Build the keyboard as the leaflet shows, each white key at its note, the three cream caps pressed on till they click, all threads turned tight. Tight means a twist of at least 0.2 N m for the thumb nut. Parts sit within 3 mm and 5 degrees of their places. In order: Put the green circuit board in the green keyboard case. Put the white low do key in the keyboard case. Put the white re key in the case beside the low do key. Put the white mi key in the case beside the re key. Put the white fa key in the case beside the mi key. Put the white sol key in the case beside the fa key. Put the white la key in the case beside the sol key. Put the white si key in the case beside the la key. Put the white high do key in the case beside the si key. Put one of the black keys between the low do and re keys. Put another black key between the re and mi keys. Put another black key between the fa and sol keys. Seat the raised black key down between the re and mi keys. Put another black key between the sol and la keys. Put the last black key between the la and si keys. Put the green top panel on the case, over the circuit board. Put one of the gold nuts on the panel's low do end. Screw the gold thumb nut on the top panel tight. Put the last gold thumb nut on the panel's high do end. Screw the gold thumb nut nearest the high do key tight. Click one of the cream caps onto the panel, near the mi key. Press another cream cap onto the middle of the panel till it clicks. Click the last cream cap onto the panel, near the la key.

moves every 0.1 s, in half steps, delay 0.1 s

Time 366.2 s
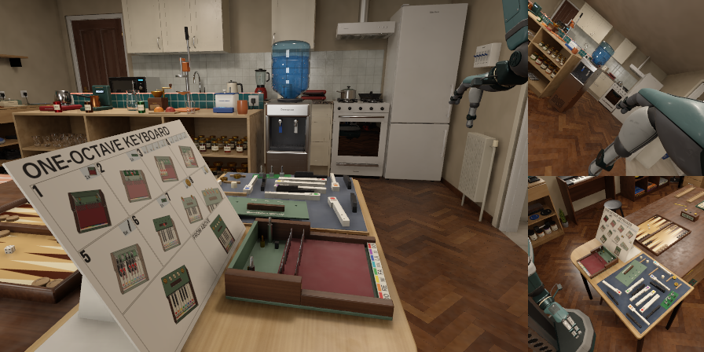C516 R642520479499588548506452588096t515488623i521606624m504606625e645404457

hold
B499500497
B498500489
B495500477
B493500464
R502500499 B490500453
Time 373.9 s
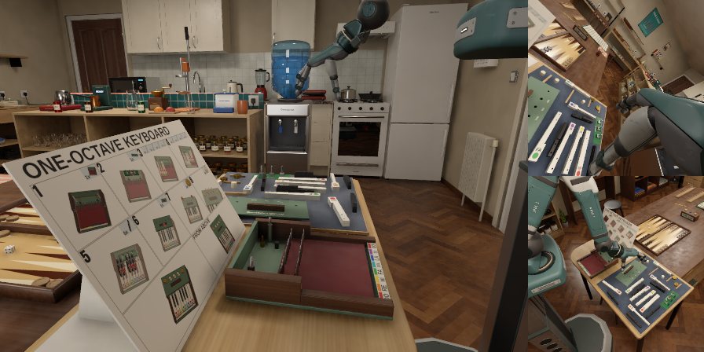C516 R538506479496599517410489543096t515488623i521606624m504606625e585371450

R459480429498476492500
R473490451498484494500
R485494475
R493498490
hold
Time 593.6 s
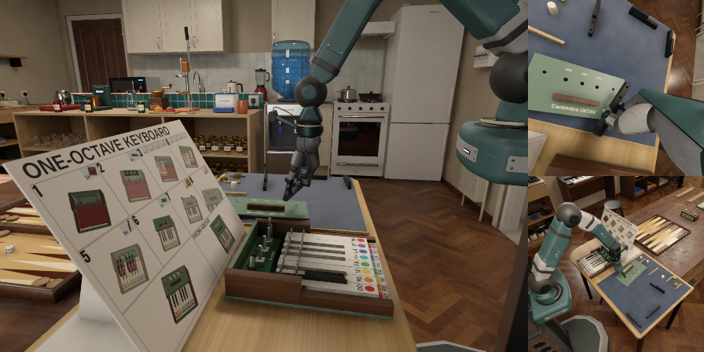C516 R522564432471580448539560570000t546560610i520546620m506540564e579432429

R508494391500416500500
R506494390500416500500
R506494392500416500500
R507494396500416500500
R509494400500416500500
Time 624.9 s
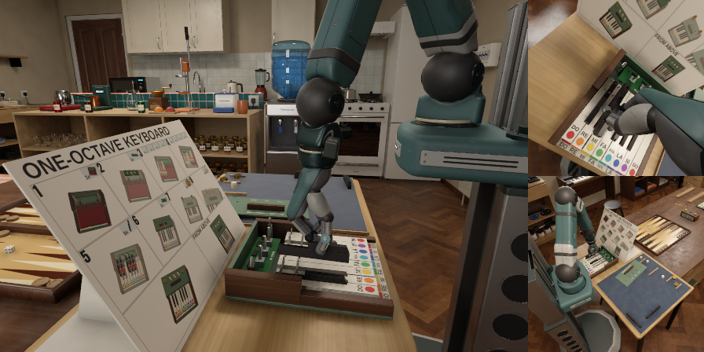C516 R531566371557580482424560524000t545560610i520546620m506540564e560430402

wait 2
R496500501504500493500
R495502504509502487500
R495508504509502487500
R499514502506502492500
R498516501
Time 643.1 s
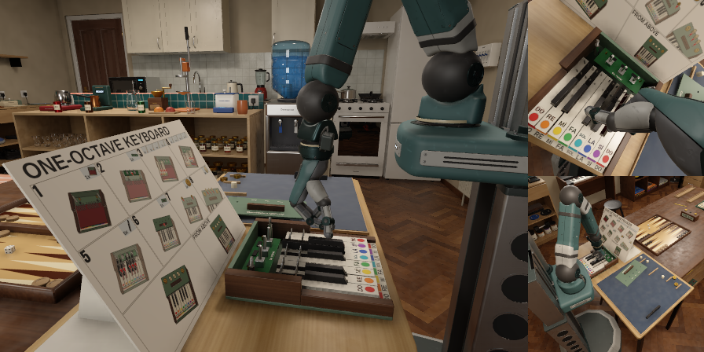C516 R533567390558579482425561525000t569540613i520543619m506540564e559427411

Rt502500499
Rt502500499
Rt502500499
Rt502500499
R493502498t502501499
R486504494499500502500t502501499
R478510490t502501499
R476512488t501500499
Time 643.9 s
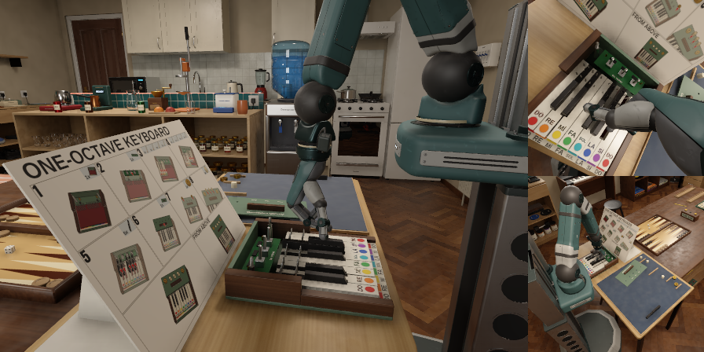C516 R531567389557580481424560525000t573540610i520543619m506540564e558427410

R483514490t501500499
R493514496
R498512499
R499508498i500501500
R500508500
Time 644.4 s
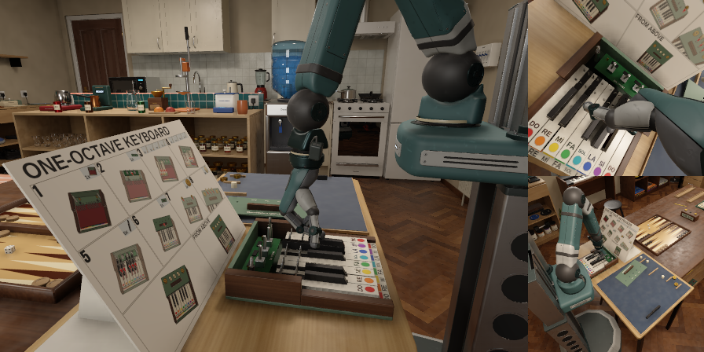C516 R528570387557580481424560525000t575541609i520541617m506540564e554431409

R502510501
R503514503
R503514503
R506504505
R509492508
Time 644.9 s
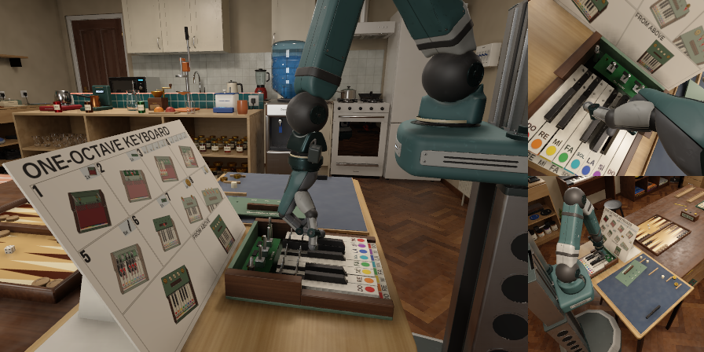C516 R528572388557580481424560525000t575541609i520535613m506540564e553431408

R507486510
R503482512
R502486508
hold
hold
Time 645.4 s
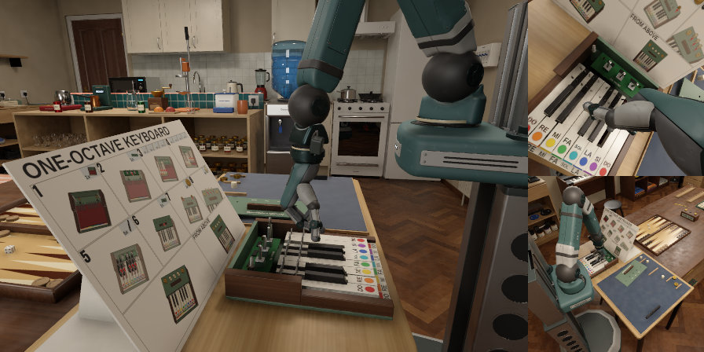C516 R529568390557580481424560525000t575541609i520544618m506540564e556429410

hold
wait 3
R499496504500502500500
R499490513500508500500
R499486534500528500500
R500488558500548500500
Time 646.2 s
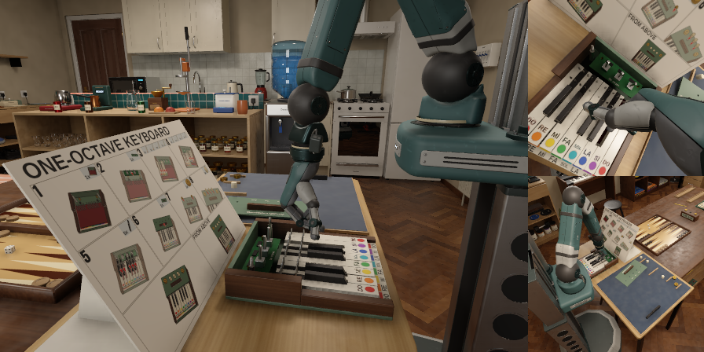C516 R529568391557580480425560527000t575541609i520544618m506540564e556428411

R499492584500566500500
R497498599500578500500
R498500607500582500500
R499500611500582500500
R500500615500584500500
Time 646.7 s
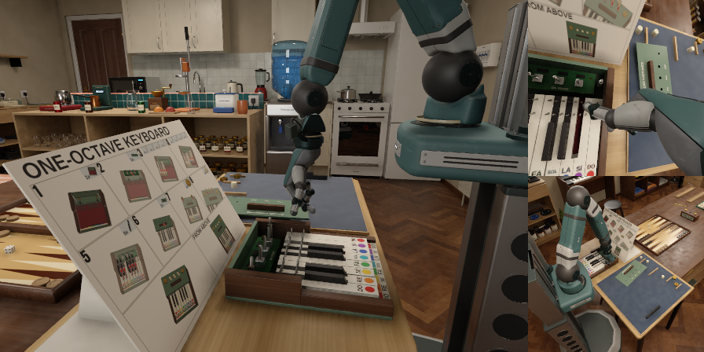C516 R527566411536580452452560564000t575540609i520544618m506540564e558425424

R498500617500584500500
R497500620500582500500
R499500621500582500500
R503502624500582500500
R505502626500584500500
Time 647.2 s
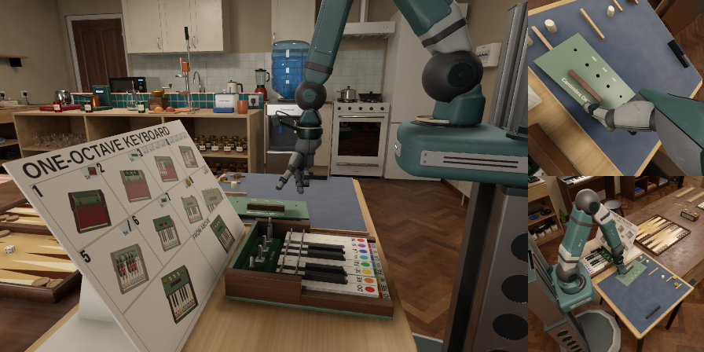C516 R525566441494580440509560579000t575540609i520544618m506540564e560424442

R506500629500584500500
R508500629500584500500
R511500630500584500500
R513500632501584502500
R517500632501584502500
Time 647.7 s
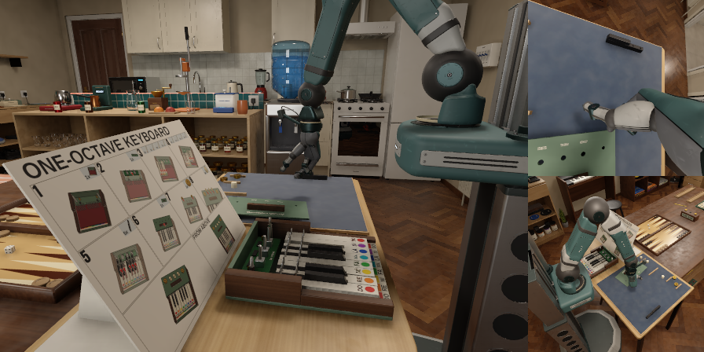C516 R526566475455580460561560552000t575540609i520544618m506540564e564426458

R520502634500584500500
R524502633500584500500
R524502626500580500500
R522506606500568500500
R517512580500552500500
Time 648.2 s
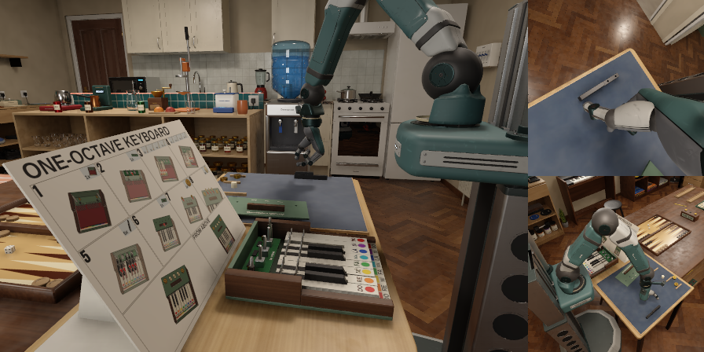C516 R531566510440580501580560498000t575540609i520544618m506540564e568431472

R509514547502532501500
R504512520502514501500
R501508504
hold
R500500500500500500500
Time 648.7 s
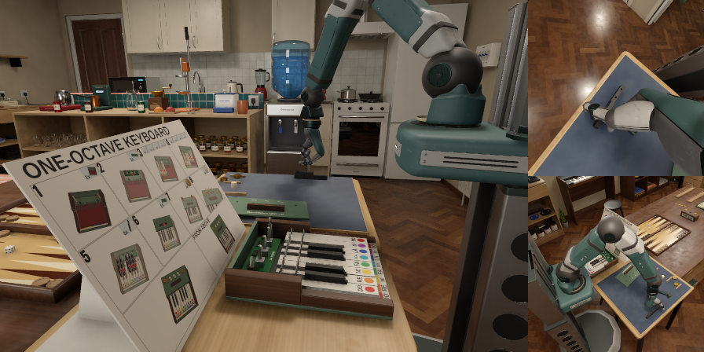C516 R533569522442580517577560478000t575540609i520544618m506540564e569435478

hold
Rt486515501i500502501
Rt485517500
Rt488515498
Rt494510496
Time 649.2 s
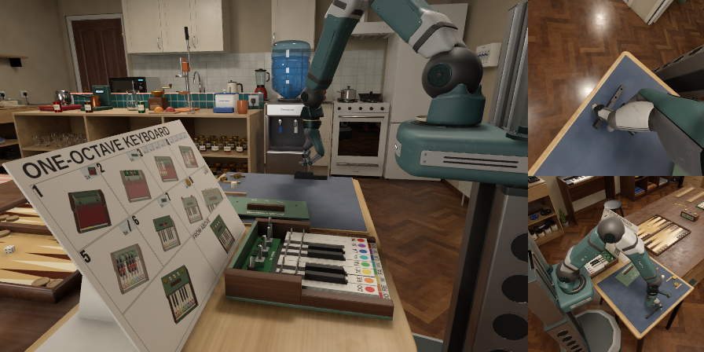C516 R533569522442580517577560478000t562554610i520545619m506540564e569435478

Rt496507496
hold
Rt498502499
hold
Rt499500500
Rt499500500
Rt499500500
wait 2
R500508500t500498501
R500518500
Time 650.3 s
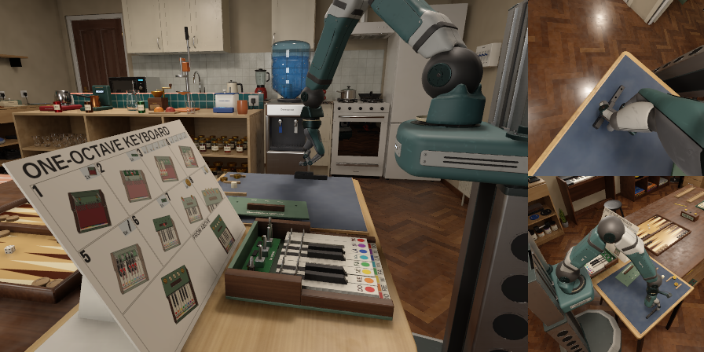C516 R533569522442580517577560478000t555562606i520545619m506540564e569435478

R500530500
R500538500
R501534502
R501526502
R501514502
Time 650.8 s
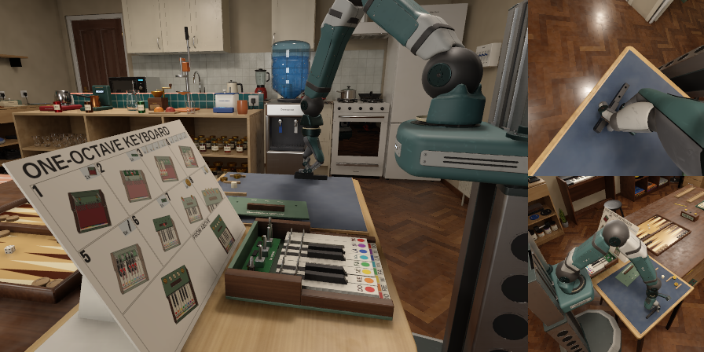C516 R533576522442580517577560478000t556560607i520545619m506540564e566439482

R501508502t500499500
hold
hold
hold
Rt495503500
hold
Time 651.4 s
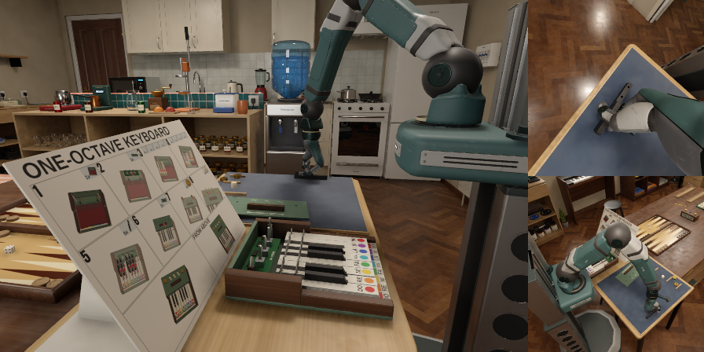C516 R533578523442580517577560478000t556559607i520545619m506540564e565441483

Rt495503500
Rt496501501
Rt496501501
Rt496500501
Rt496500501i500499500
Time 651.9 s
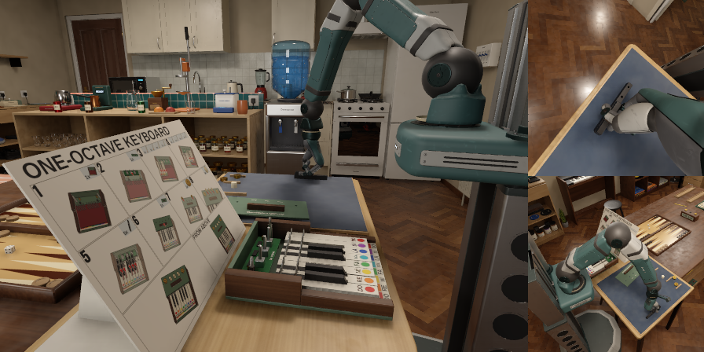C516 R533578523442580517577560478000t548562608i520545619m506540564e565441483

Rt496498502i500498500
Rt496497502
Rt496498502
hold
Ri501500500
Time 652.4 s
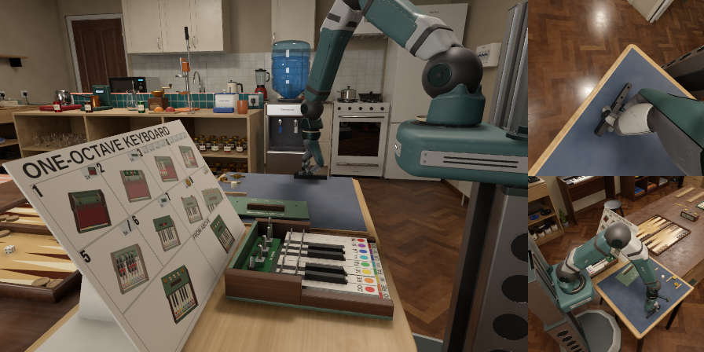C516 R533578523442580517577560478000t545560609i520544620m506540564e565441483

hold
R500496500
R500490500
R502476499
R501462498
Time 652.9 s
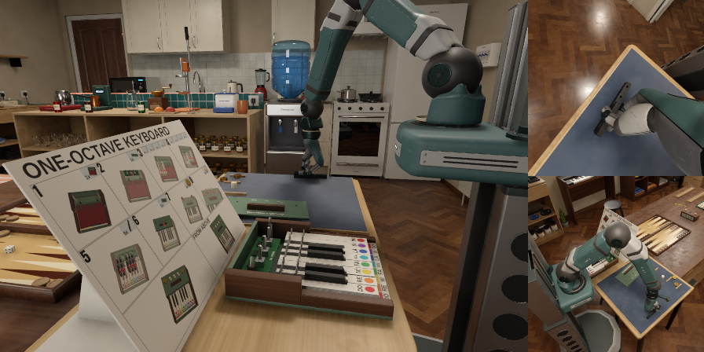C516 R533577523442580517577560478000t546560610i521545620m506540564e566440483

R499452488500492500500
R494452473500480500500
R487462441500460500500
R482476409499440498500
R480488387499424498500
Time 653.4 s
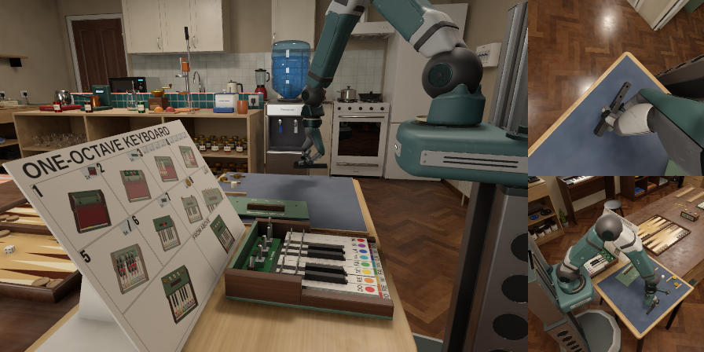C516 R532567516440580509579561489000t546560610i521545620m506540564e569432475

R481494376500418500500
R484494371500416500500
R488494370500414500500
R490494372500414500500
R494496373499414498500
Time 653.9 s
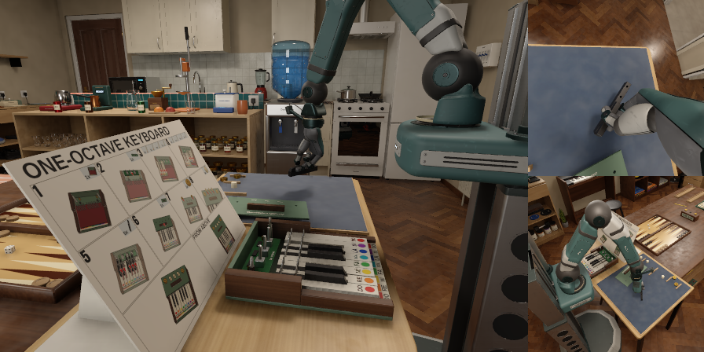C516 R528564483450580467566560544000t546560610i521545620m506540564e567425460

R496494372499414498500
R498494371500414500500
R499494375500414500500
R502494377500414500500
R503494380500416500500
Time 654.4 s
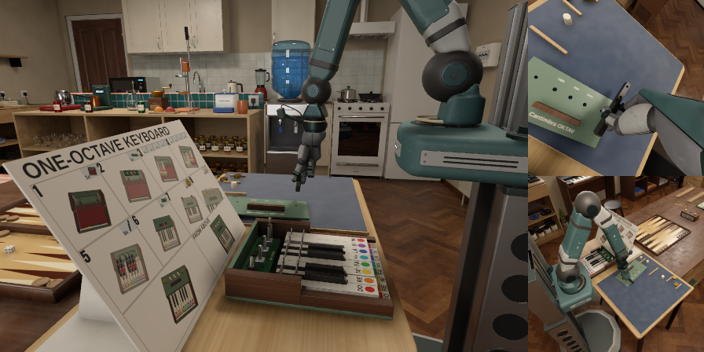C516 R529563448487580441517560578000t546560610i521545620m506540564e565422445

R506494384500416500500
R507494386500414500500
R509494387500414500500
R508494391500416500500
R509494395500416500500
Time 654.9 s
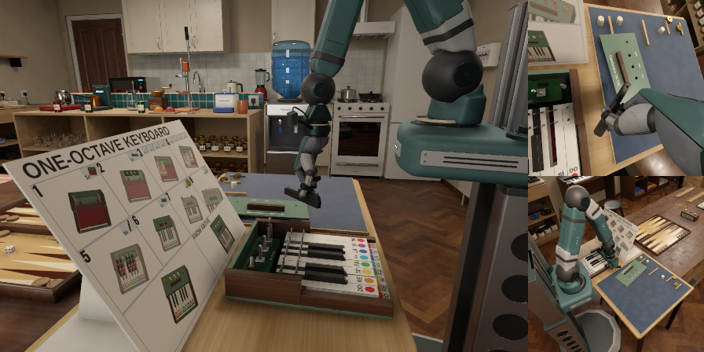C516 R532562419532580449458560568000t546560610i521545620m506540564e565421429

R507498402500420500500
R504502413500428500500
R501514439500448500500
R500524465501468502500
R499524484499486502500
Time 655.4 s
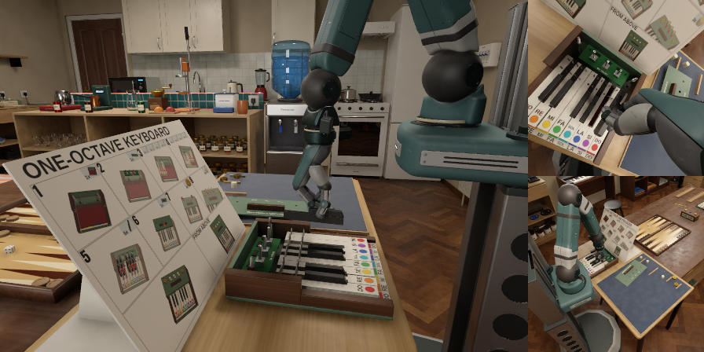C516 R535562397557580479426561528000t546560610i521545620m506540564e563423416

R498516494
R500508500
hold
hold
hold
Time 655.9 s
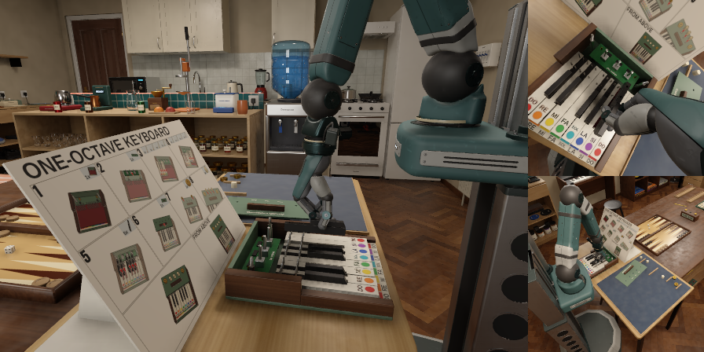C516 R535566395557580482423560523000t546560610i521545620m506540564e560425414

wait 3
R498502501503504495500
R499506502504506491500
R498512501504506493500
R500516500
R500516500
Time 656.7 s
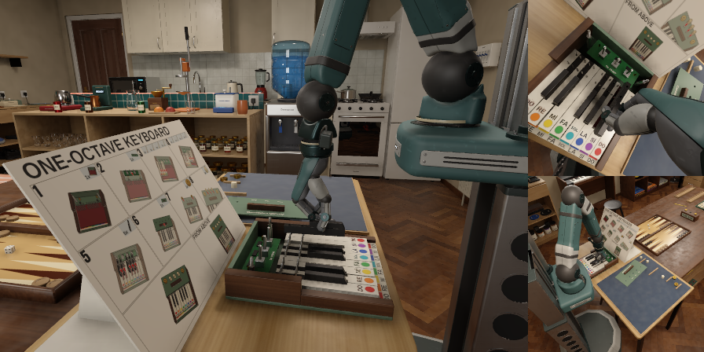C516 R535567395560578482427563527000t546560610i521545620m506540564e558427413

R500516500500500500500
R500516500
R500514500
R500512500
R500510500
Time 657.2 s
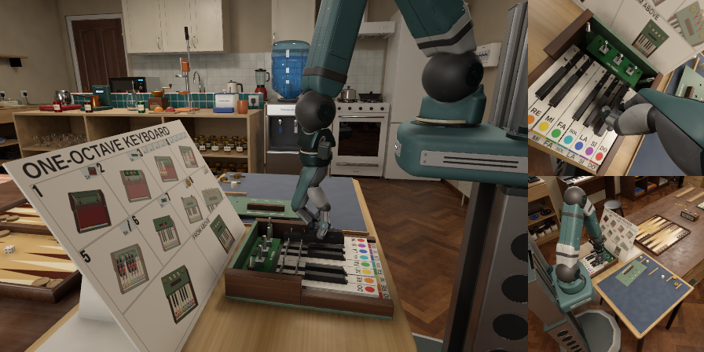C516 R535571395560578482427563527000t546560610i521545620m506540564e554429412

hold
hold
hold
Rt503493503
hold
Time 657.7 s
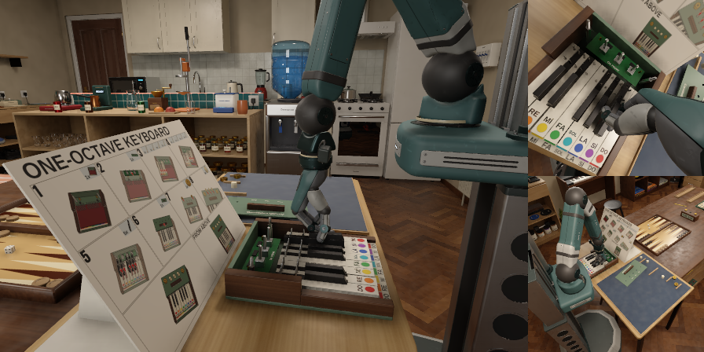C516 R535572395560578482427563527000t546559610i521545620m506540564e553430411

Rt503493503
Rt501493504
Rt501493503
Rt503493502
Rt504493502
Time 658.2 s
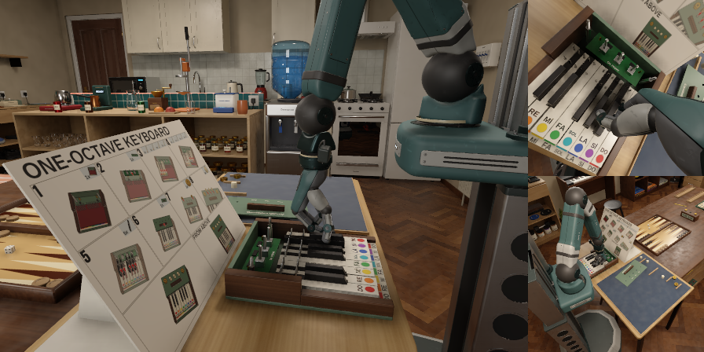C516 R535572395560578482427563527000t550548615i521544620m506540564e553430411

Rt504493502
Rt504494501
Rt505494500
Rt505495500
Rt505497499
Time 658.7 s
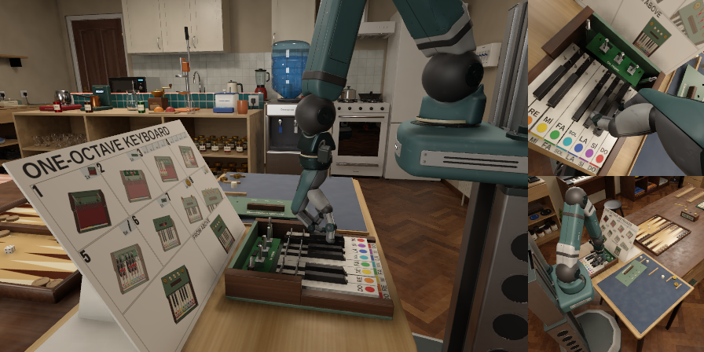C516 R535572395560578482427563527000t557539616i521544620m506540564e553430411

Rt514497495
R501498502t514499494
R501494504t513500494
R501484504t512502493
R501474504t507504496
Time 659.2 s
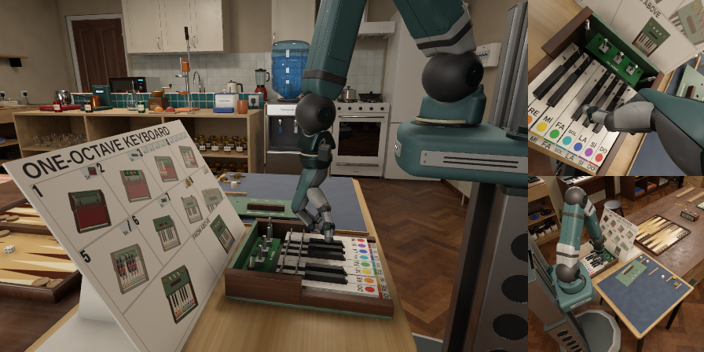C516 R535572396560578482427563527000t574536610i521544620m506540564e554430412

R501472502t501504499
R500478500t496503502
R500488500
Rt497501501
Rt498500501
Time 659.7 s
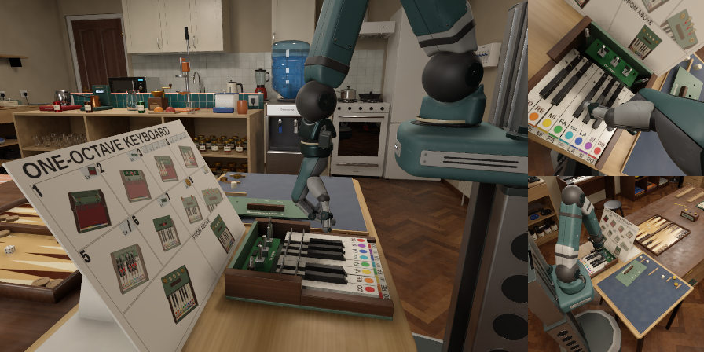C516 R535566396560578481427563527000t576540608i521544620m506540564e558426414

hold
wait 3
R499498502500494500500
R498494509500484500500
R495492520498464499500
R495494533498442499500
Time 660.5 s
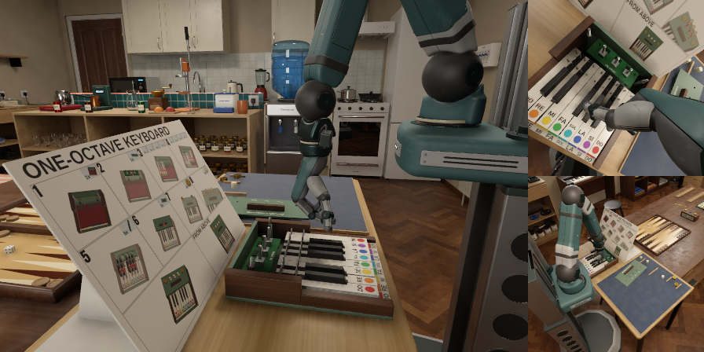C516 R535566397561577484426563523000t574540609i521544620m506540564e559426414

R489498543496428499500
R487500548496420501500
R485500548496416501500
R483500551496414499500
R479500550496414499500
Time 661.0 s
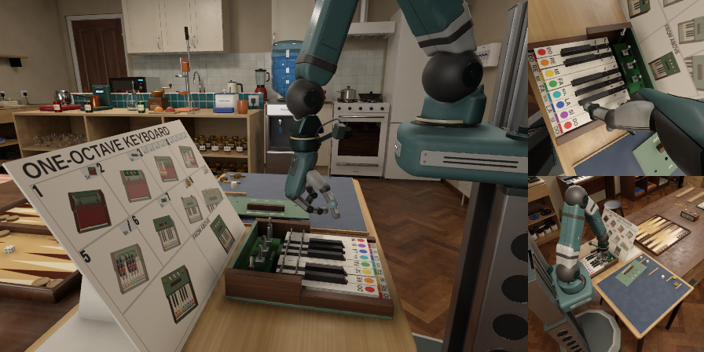C516 R532565409559578521427563473000t574540609i521544620m506540564e557426418

R475500551496414501500
R473500550496414501500
R470500548498416501500
R465502545498416501500
R463502546498414501500
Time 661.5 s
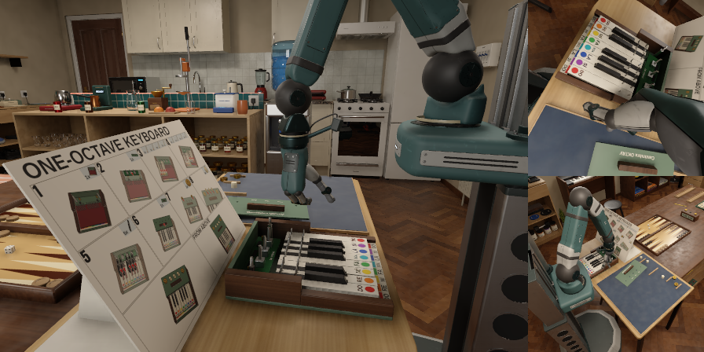C516 R525565423529579554466561429000t574540609i521544620m506540564e555427423

R462500542498414501500
R462500540498416501500
R459500537498416501500
R458500535499414502500
R457500531499414502500
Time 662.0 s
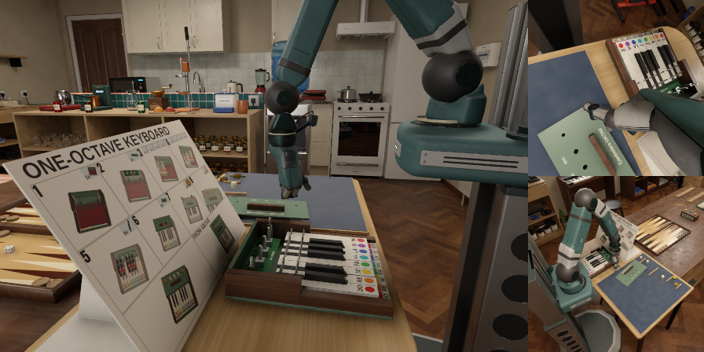C516 R513566434484580558525560424000t574540609i521544620m506540564e552429428

R460502526499416502500
R459502524498416501500
R460502522500418500500
R468506518501430502500
R474512512501446502500
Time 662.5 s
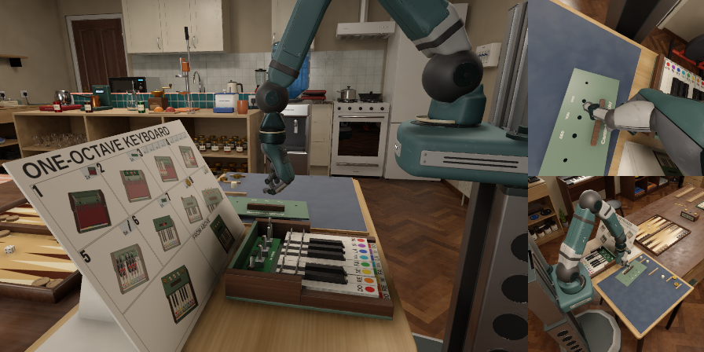C516 R501566440448580529570559461000t574540609i521544620m506540564e550430432

R485514506501470502500
R494512502500488500500
hold
hold
R500500500
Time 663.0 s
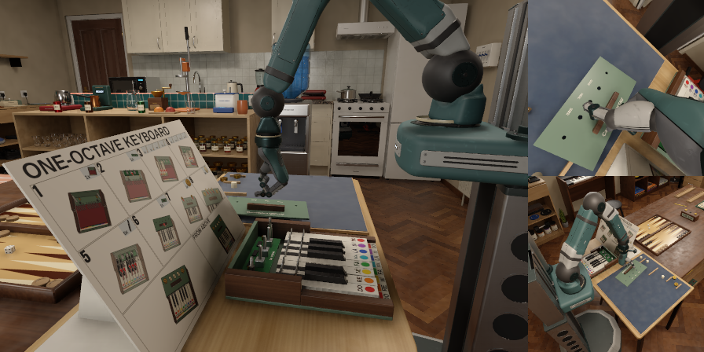C516 R497569441442580515578560481000t574540609i521544620m506540564e547433434

hold
Rt488514500i500503502
Rt487518498
Rt489516497
Rt494511496
Rt496507496
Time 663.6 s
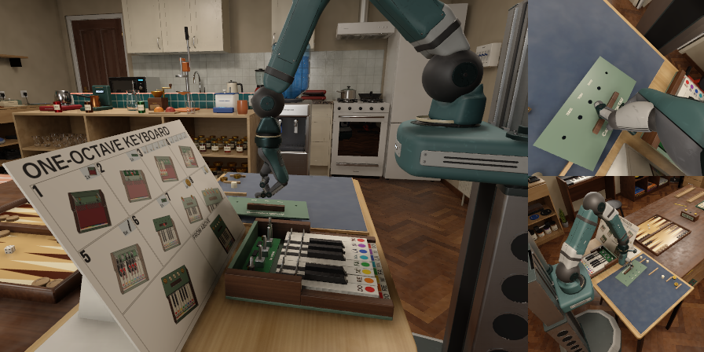C516 R497569441442580515578560480000t562557608i521547621m506540564e547433434

Rt497504498
hold
hold
hold
Rt500501499
hold
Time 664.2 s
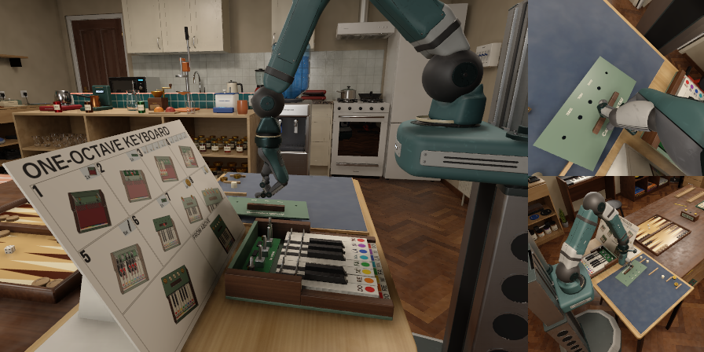C516 R497569441442580515578560480000t558563605i521547621m506540564e547433434

Rt500501499
Rt500501499
R500502500
R500508500
R500518500
R501530502
R501538502
R502534501
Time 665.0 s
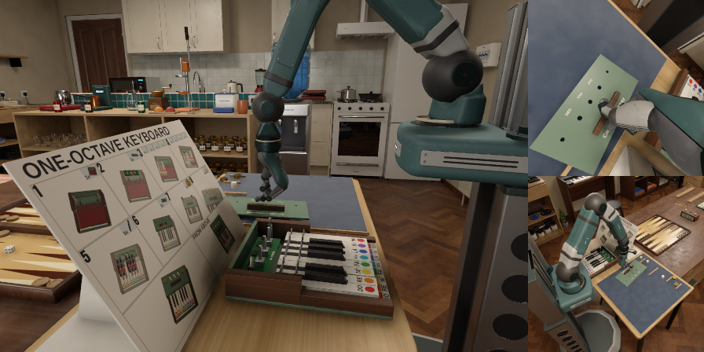C516 R497573441442580515578560480000t558564603i521547621m506540564e545435434

R502526501t500499500
R501516504i500502500
hold
Ri499502500
Ri499502501
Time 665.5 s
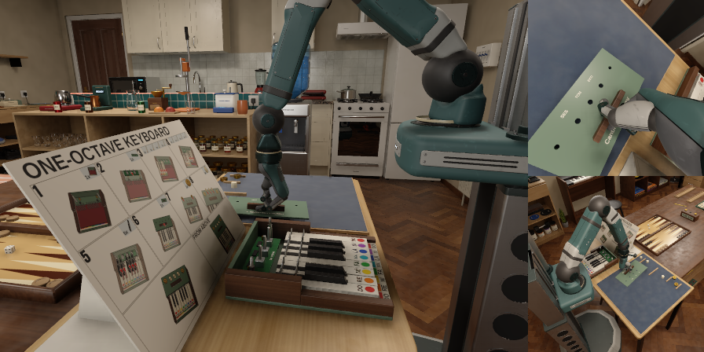C516 R497579442442580515578560480000t558563603i520548621m506540564e541439434

Rt500501500
Rt499501499i500500501
Rt490501502i501499500
Rt488501503i501498500
Rt489501502i501497499
Rt489501501i501497499
Rt486499502
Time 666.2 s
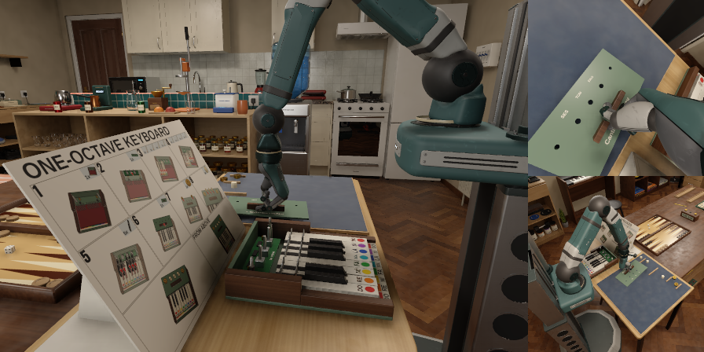C516 R497578442442580515578560480000t548564606i521547622m506540564e541439434

Rt485498503i500498498
Rt485499503i499500499
Rt486500502i499503499
Rt487500502i500503500
hold
